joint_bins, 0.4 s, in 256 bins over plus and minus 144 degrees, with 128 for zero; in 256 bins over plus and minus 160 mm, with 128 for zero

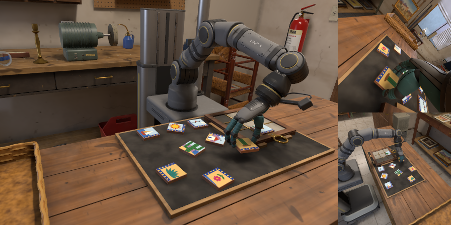R joints 8 39 9 65 -42 87 109, 549 -125 55, -1 0 -100, -21 -98 0, 48, tips 13 9 105, 18 69 105, 4 69 105. Torso joints 423. Base. Camera 927 -573 372, -79 46 -41, 49 87 5

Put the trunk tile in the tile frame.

132 109 132 154 125 104 109 104 128 128 128 128 128 128 128 128 128 128 128 128 128
